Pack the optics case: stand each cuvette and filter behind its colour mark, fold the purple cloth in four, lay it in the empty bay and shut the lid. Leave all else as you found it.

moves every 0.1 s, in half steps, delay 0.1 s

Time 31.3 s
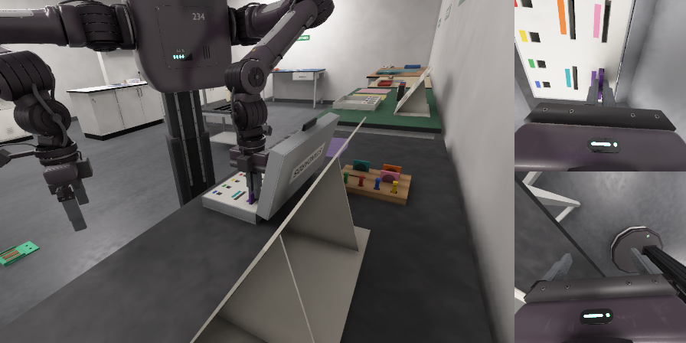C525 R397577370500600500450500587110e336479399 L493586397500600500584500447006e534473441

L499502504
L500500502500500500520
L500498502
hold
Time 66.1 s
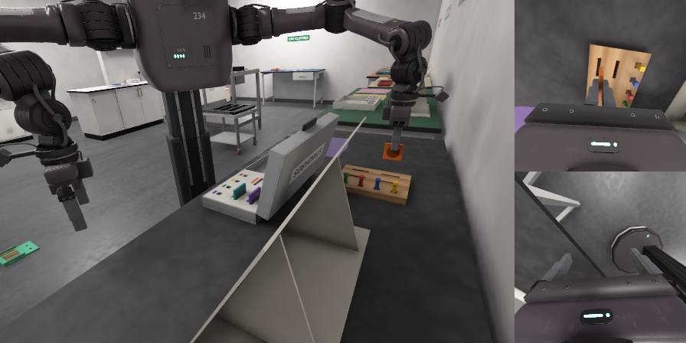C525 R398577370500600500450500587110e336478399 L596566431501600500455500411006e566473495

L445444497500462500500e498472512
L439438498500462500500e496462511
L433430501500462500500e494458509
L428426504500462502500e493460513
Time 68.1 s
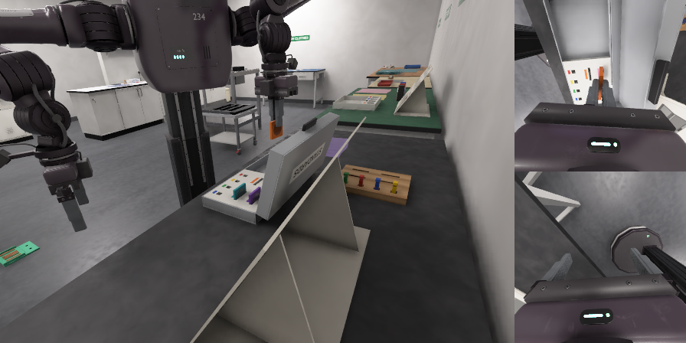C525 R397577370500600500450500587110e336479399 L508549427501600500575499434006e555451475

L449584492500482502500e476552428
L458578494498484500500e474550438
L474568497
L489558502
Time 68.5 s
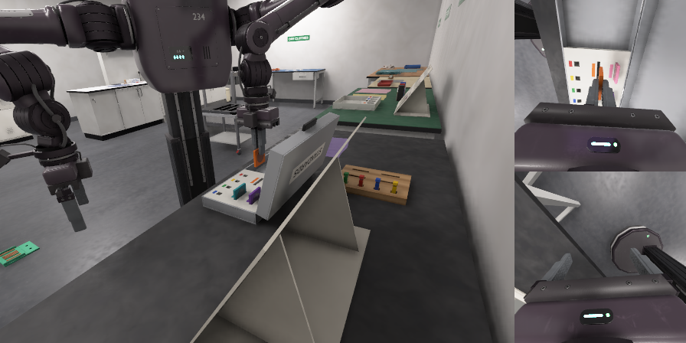C525 R397577370500600500450500587110e336479399 L495570424501600500584499446006e548464456

L497544504
L502530502
L502516502
hold
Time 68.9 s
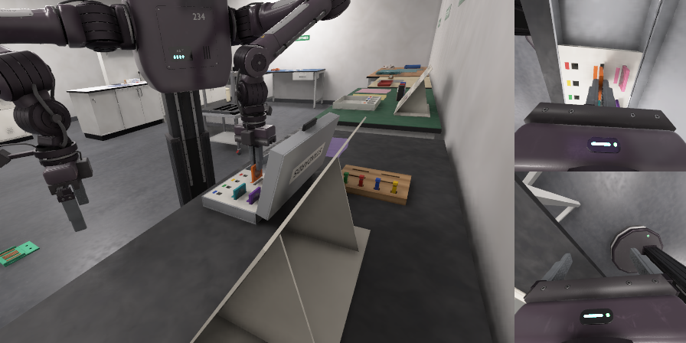C525 R397577370500600500450500587110e336479399 L495578424501600500584499446006e548468455

hold
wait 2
L502498502
L504498503
hold
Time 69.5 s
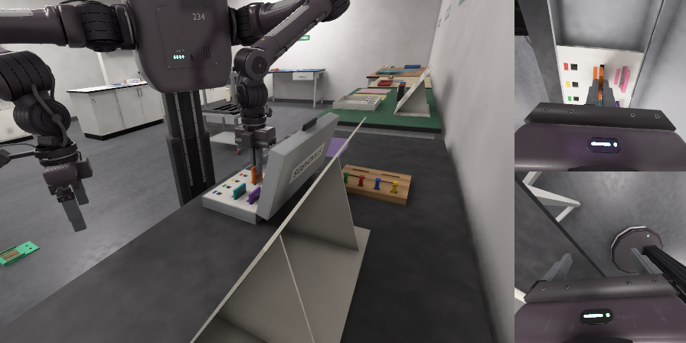C525 R397577370500600500450500587110e336479399 L495579424501600500584499446006e548469455

hold
hold
L504500503500498500500
L505500505
L503502505
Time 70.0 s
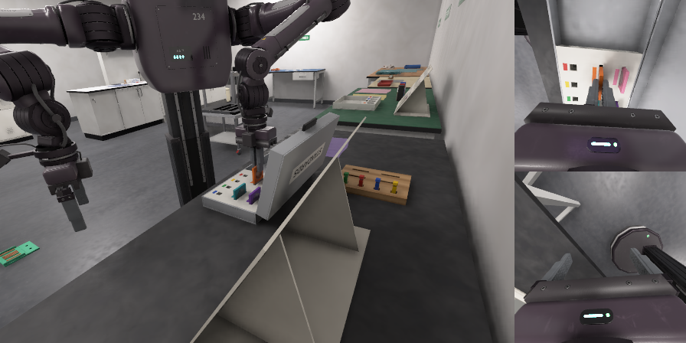C525 R397577370500600500450500587110e336479399 L495579424501600500585499447006e548469455

L501502504500500502500
L500504502
L500508502
L502508502
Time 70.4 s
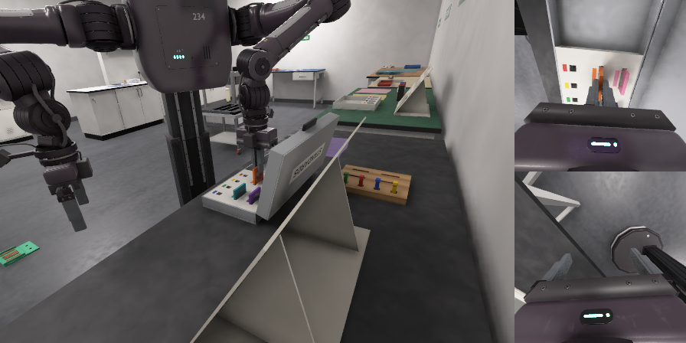C525 R397577370500600500450500587110e336479399 L495580424500600500585500447006e549469455

L502506502
hold
hold
L499502504
hold
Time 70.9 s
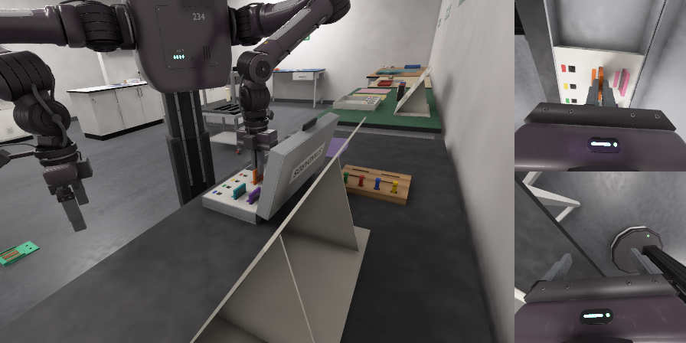C525 R397577370500600500450500587110e336479399 L495581424500600500585500447006e549470455

hold
L502506502
L502512502
L502520502
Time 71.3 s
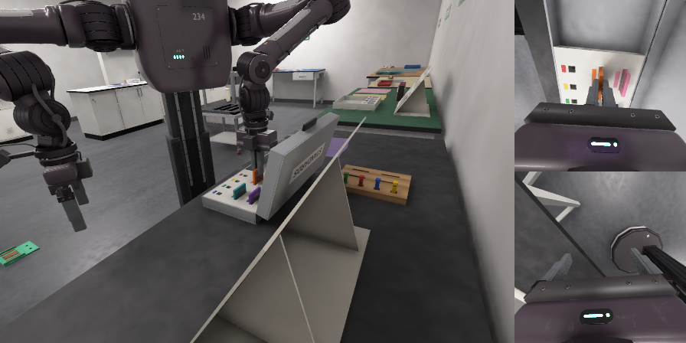C525 R397577370500600500450500587110e336479399 L495582424500600500585500447006e549471455

L501526504e490510488
L502524502e490508488
L502518502e497512495
L502514502500500500500
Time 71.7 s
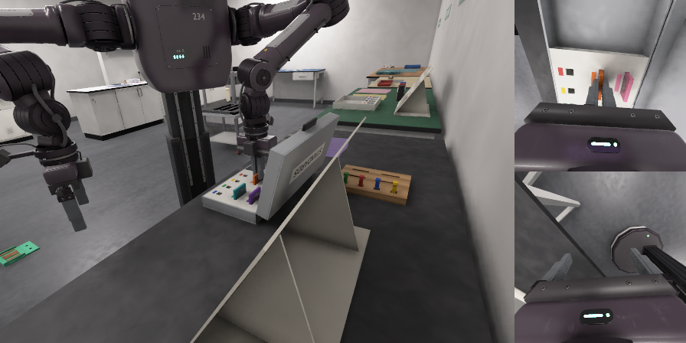C525 R397577370500600500450500587110e336479399 L495586424500600500585500447006e548472453

hold
L502514502
hold
hold
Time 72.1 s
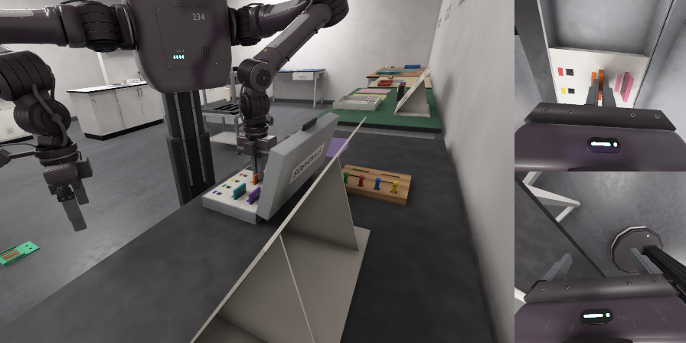C525 R397577370500600500450500587110e336479399 L495586424500600500584500447006e548472454

L502510502
L502508502
L502504502
L502500502500500500520
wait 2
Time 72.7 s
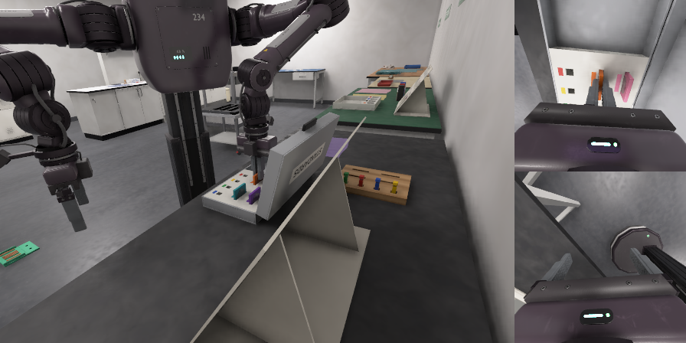C525 R397577370500600500450500587110e336479399 L495586424500600500584500446009e548472454

hold
hold
hold
L500496502
L500486502
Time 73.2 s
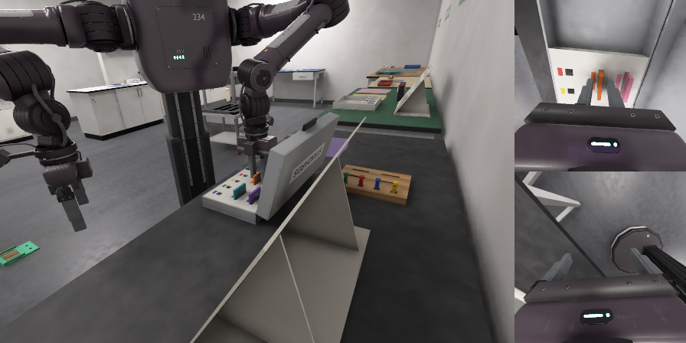C525 R397577370500600500450500587110e336479399 L495586424500600500584500447026e548472454

L502472502500500500505
L505448503500502500500
L512426502500506500500
L525414505500518500500e516440540
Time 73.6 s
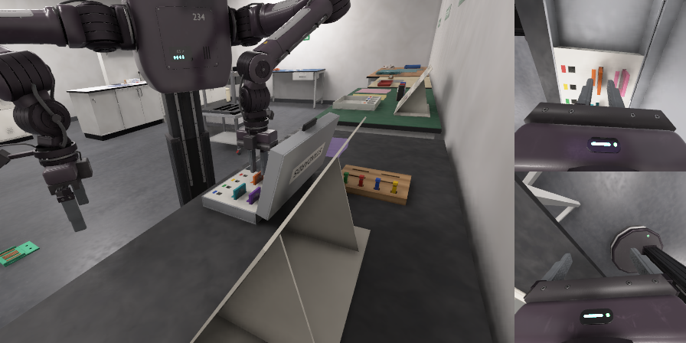C525 R397577370500600500450500587110e336479399 L496579424500600500584500446026e549469456

L542408504500530500500e518436553
L551406502500536500500e516438560
L551408500500538500500
L551410498500538500500
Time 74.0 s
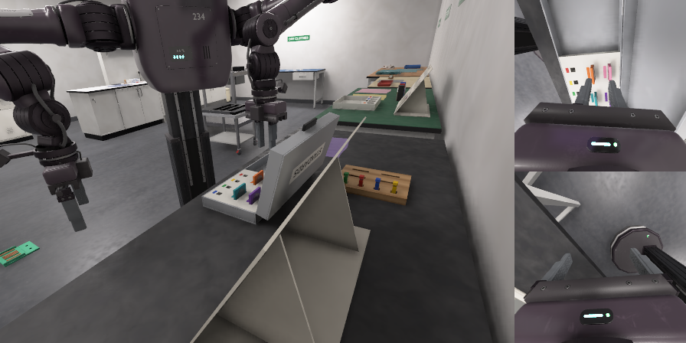C525 R397577370500600500450500587110e336479399 L505557424500600500569500428031e554452471

L550412494500536500500
L551418490500536500500
L551424490500538500500e492464537
L553432488502538498500
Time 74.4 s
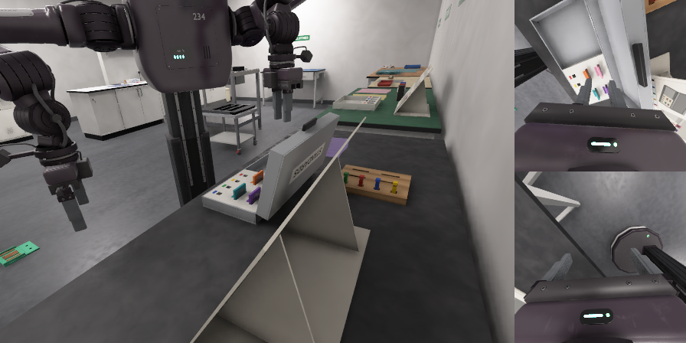C525 R397577370500600500450500587110e336479399 L516538422500600500546500411031e555444483

L558442487500536498500
L560456488500536500500
L562468488500538500500
L566486487500538500500
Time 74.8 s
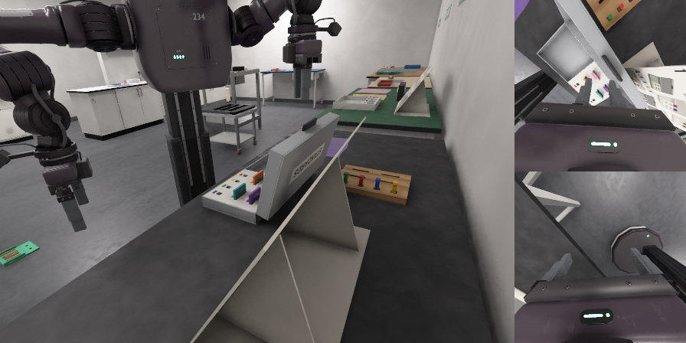C525 R397577370500600500450500587110e336479399 L527527419500600500523500403031e554441487

L570502486500538500500
L574524487500538498500
L576542487498536498500e503512486
L575560491498534500500e506518483
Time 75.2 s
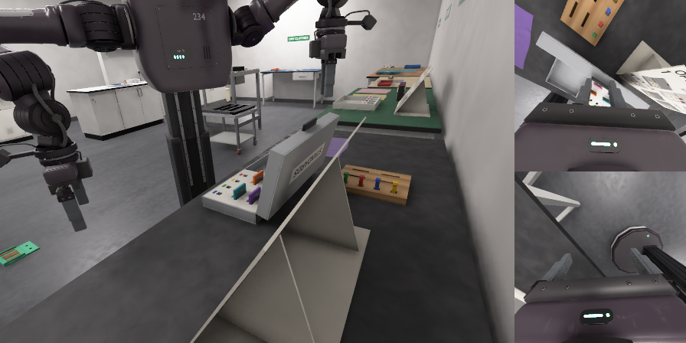C525 R397577370500600500450500587110e336479399 L545529415500600501490501400031e555442487

L575570493500532500500e515536478
L571580494500530500500e525560479
L566586495498526500500e524568480
L562588498498522500500e519566479
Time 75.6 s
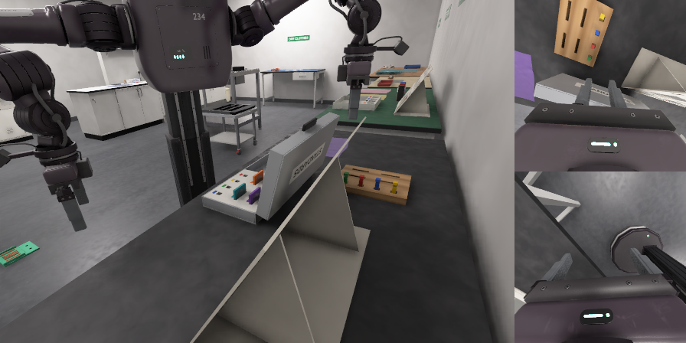C525 R397577370500600500450500587110e336479399 L561545413499600501467501405031e559453483

L556588497498520498500e515566478
L553590499498520498500e513576478
L551590500498518500500e507572477
L545586501500514500500e502564478
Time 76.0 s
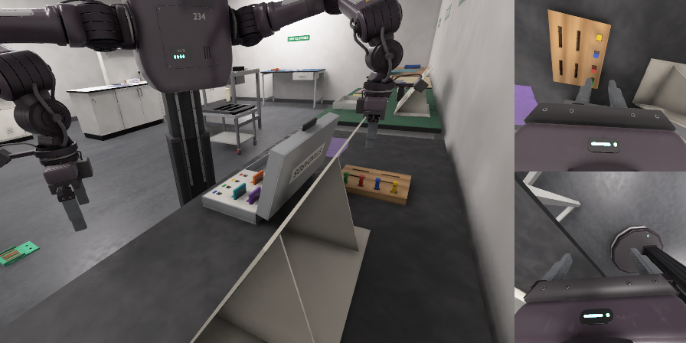C525 R397577370500600500450500587110e336479399 L572562412500600500454500411031e561464480

L535574499498512500500e497554475
L518554502
L505532503
L500512502
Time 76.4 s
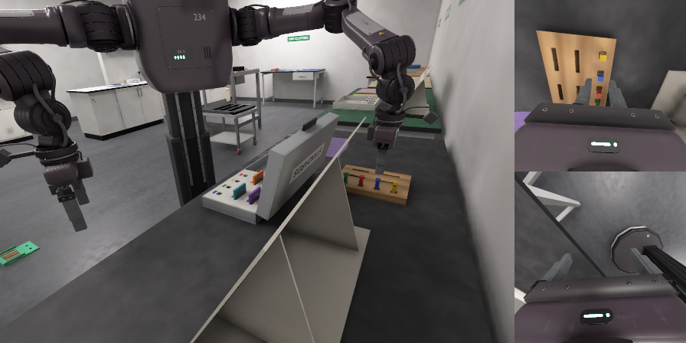C525 R398577370500600500450500587110e336479399 L580580412500600500447500415031e561476476

hold
hold
hold
hold
hold
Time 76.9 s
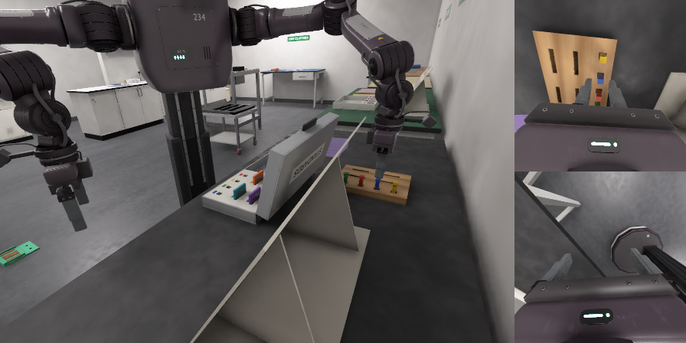C525 R397577370500600500450500587110e336479399 L580581412500600500447500415031e561476476

hold
L498498502
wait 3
L497506504
L497514504
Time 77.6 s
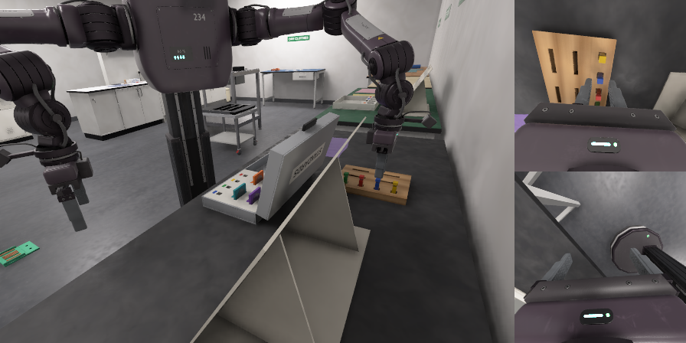C525 R397577370500600500450500587110e336479399 L580581412500600500447500415031e561476476

L498524502
L498530502
L499528504
L500518502500502498500
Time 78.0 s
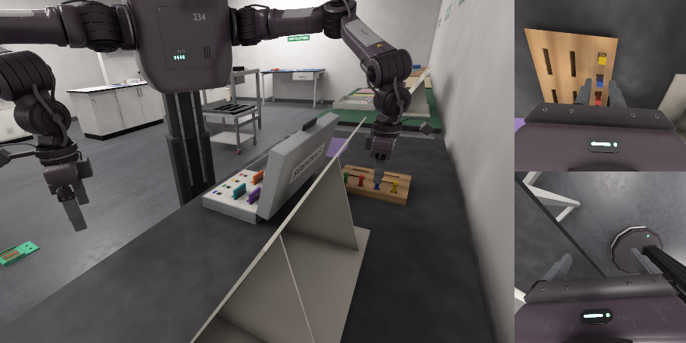C525 R397577370500600500450500587110e336479399 L580586412500600500447500415031e561479475

hold
L500500502500500500500
hold
L499498504500500500469
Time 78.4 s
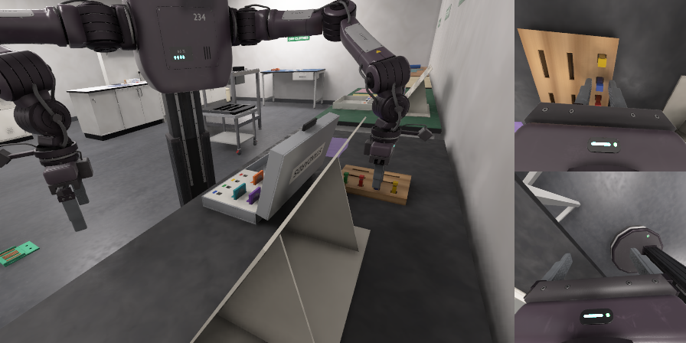C525 R397577370500600500450500587110e336479399 L580589412500600500447501415031e560481474

hold
L500498502
hold
hold
hold
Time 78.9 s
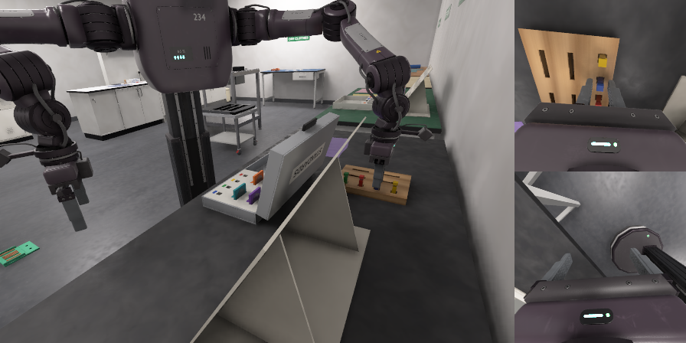C525 R397577370500600500450500587110e336479399 L580589412500600500447501415021e560481474

hold
hold
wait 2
L500488502
L500472502
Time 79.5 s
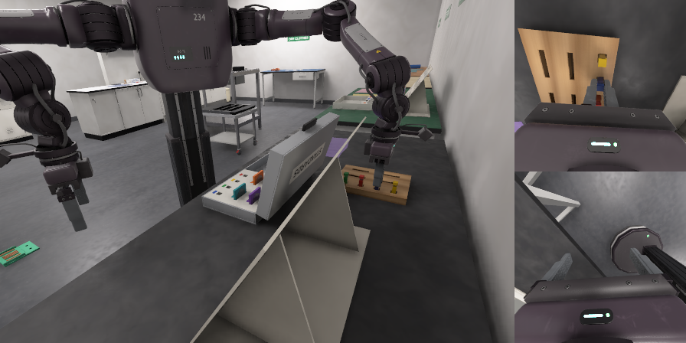C525 R397577370500600500450500587110e336479399 L580588412500600500447501415012e561480474

L500448502
L495428503
L488410500500496500500
L478402498500490500500
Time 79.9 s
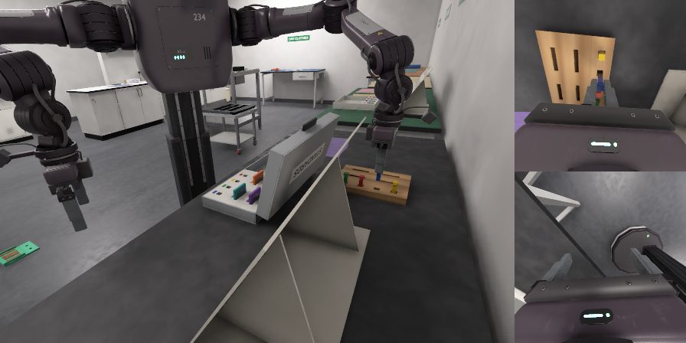C525 R398577370500600500450500587110e336479399 L579573412501600500448500415012e562473478

L460406494500482500500
L445412491500476502500e494460499
L436416491502472502500e489452494
L433418490502470500500e484444491
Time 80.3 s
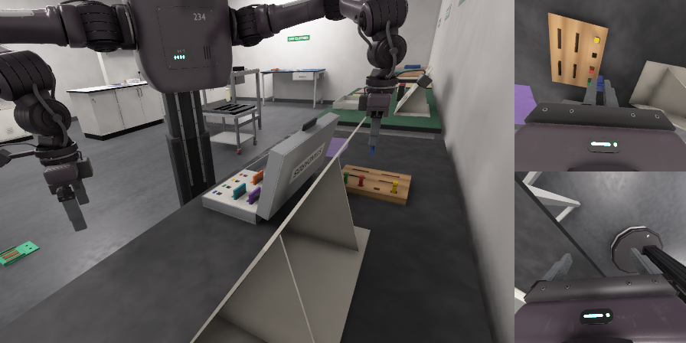C525 R397577370500600500450500587110e336479399 L568553410500600500463500407012e561463481

L430422494500468500500e482444490
L427424497500466500500e479442494
L424432501500464500500e475440493
L422442504500464500500e473446490
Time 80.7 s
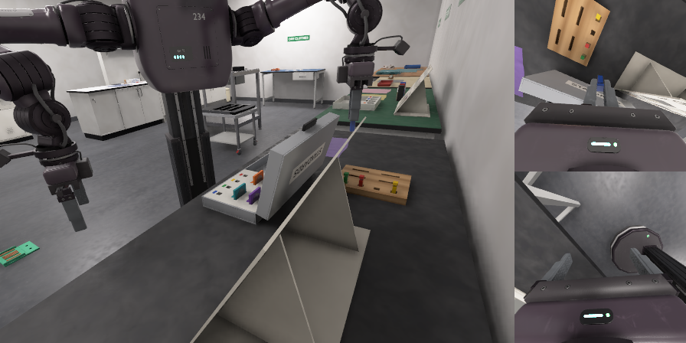C525 R397577370500600500450500587110e336479399 L552537408501600500488500401012e557450481

L422452504500464502500e475456491
L421464506500464502500e476464489
L419476506500464502500e478472485
L419486508500462502500e483484482
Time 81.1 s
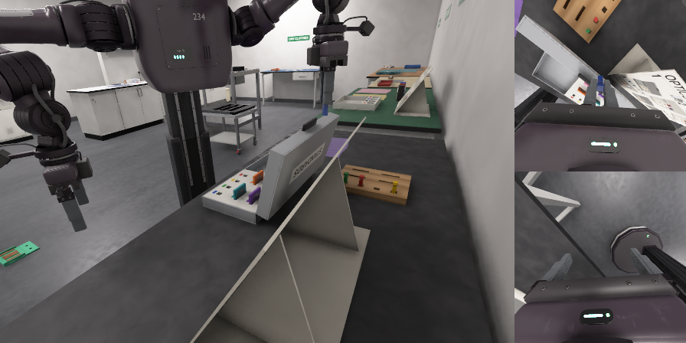C525 R397577370500600500450500587110e336479399 L536529409501600500512500401012e553443480

L416498509500462500500
L414510509500464500500e482494468
L412524509500464502500e477492463
L409534506500464502500e479504455
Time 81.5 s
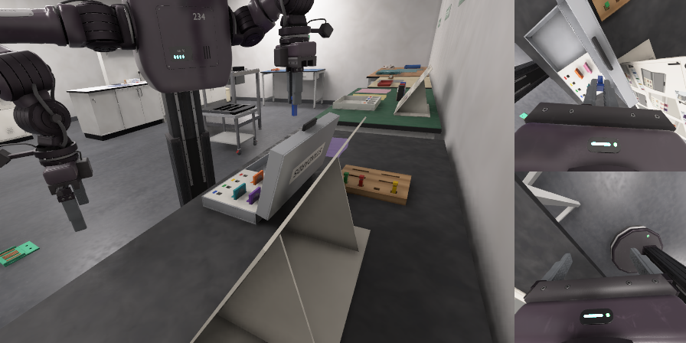C525 R397577370500600500450500587110e336479399 L518530410501600500539500408012e550440476

L409544506500464502500e479520443
L413554505500466502500e476528436
L418560502500470500500
L418564500500472500500
